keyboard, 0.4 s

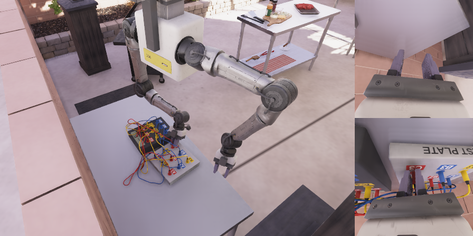R -40 1110 956, -27 88 -40, 82 0 -57, 11. L 194 992 668, -23 89 -39, 86 0 -52, 44. Base. Camera 1163, -1 68 73, 100 2 0

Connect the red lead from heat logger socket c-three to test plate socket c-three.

R> z15
